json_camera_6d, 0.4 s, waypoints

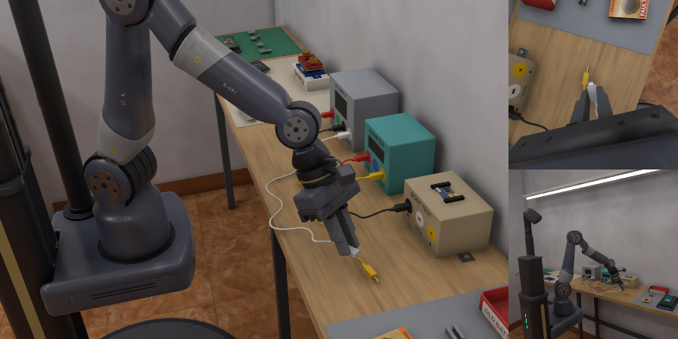R 159 128 968, 39 90 20, -68 42 -60, 15. Base. Camera 674, -8 -86 -51
{"arm": {"position": [0.159, 0.128, 0.968], "rotation": [0.623, -0.099, -0.776, -0.679, 0.424, -0.599], "gripper": 0.015}, "base": [0.000, 0.000, 0.000]}

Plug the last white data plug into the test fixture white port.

{"arm": {"position": [0.203, 0.100, 0.988], "rotation": [0.816, -0.285, -0.503, -0.316, 0.509, -0.800], "gripper": 0.000}, "base": [0.000, 0.000, 0.000]}
